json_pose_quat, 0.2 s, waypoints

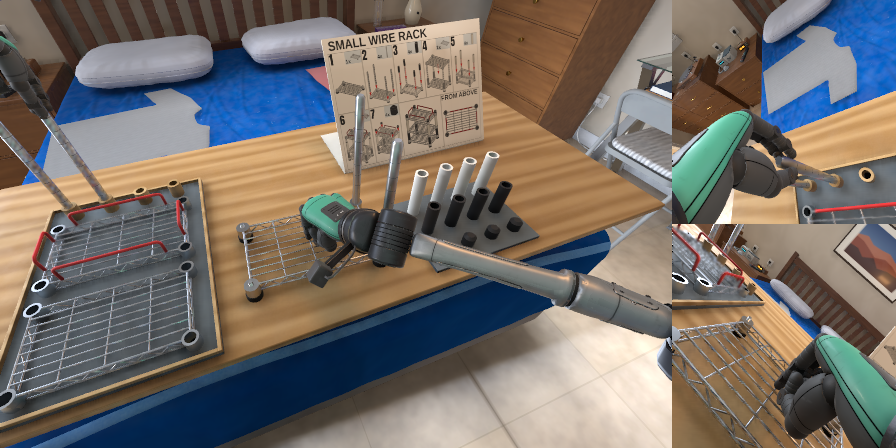R 524 99 233, 28 28 -92, 64 66 40, 0, tips 21 44 80, 17 51 125, 6 44 74, -10 40 66, -22 38 60. L 597 562 437, -1 0 -100, -74 -67 1, 9, tips 15 -34 125, 24 -57 126, 6 -58 126, -10 -41 61, -21 -40 55. Base. Head 6 39. Camera 142 8 683, 68 8 -73, 10 -100 -1
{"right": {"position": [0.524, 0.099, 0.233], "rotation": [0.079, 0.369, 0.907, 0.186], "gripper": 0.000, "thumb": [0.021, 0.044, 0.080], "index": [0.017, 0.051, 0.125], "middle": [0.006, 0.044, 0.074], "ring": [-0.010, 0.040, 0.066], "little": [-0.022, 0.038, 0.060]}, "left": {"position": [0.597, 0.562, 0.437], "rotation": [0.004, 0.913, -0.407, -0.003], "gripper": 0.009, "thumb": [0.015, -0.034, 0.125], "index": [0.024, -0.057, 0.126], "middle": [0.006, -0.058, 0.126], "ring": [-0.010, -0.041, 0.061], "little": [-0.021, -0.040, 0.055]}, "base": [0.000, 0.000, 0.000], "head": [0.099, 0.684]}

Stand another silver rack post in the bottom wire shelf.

{"right": {"position": [0.524, 0.097, 0.218], "rotation": [0.075, 0.377, 0.908, 0.168], "thumb": [0.021, 0.044, 0.081], "index": [0.017, 0.049, 0.124], "middle": [0.006, 0.044, 0.076]}, "left": {"position": [0.596, 0.545, 0.463], "rotation": [0.006, 0.937, -0.350, -0.005], "gripper": 0.000, "thumb": [0.015, -0.041, 0.123], "index": [0.023, -0.054, 0.125], "middle": [0.006, -0.055, 0.125], "ring": [-0.010, -0.041, 0.060], "little": [-0.021, -0.040, 0.054]}, "base": [0.000, 0.000, -0.001], "head": [0.089, 0.680]}
